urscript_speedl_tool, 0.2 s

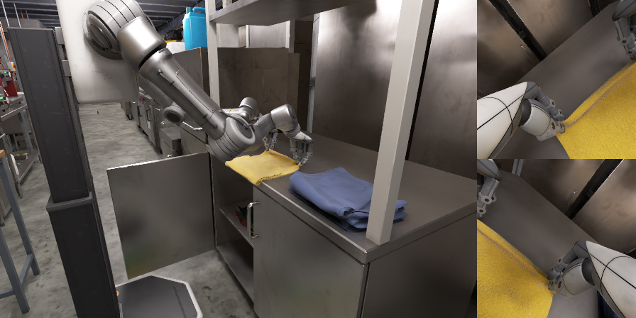R 249 381 1073, 0 100 0, 84 0 54, 0, tips 17 42 134, 26 56 136, 6 57 136, -11 51 132. L 147 382 1278, 0 100 0, -94 0 -35, 0, tips 17 -40 135, 25 -55 136, 9 -56 137, -11 -52 131. Base. Camera 1280, -1 32 95, 100 2 0

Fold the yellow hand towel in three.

speedl(in_tool([0.003, -0.042, -0.069, -0.28, 0.02, 0.00]), a=5) # right
rq_move(255) # right
set_thumb([0.000, 0.000, 0.000]) # right
set_index([0.000, 0.000, 0.000]) # right
set_middle([0.002, -0.005, 0.000]) # right
set_ring([0.000, 0.000, 0.000]) # right
speedl(in_tool([0.009, 0.044, -0.068, 0.26, 0.01, 0.00]), a=5) # left
rq_move(254) # left
set_thumb([0.000, 0.000, 0.000]) # left
set_index([0.000, 0.000, 0.000]) # left
set_middle([0.000, 0.000, 0.000]) # left
set_ring([0.000, 0.000, 0.000]) # left
set_base([0.000, 0.000, 0.00])
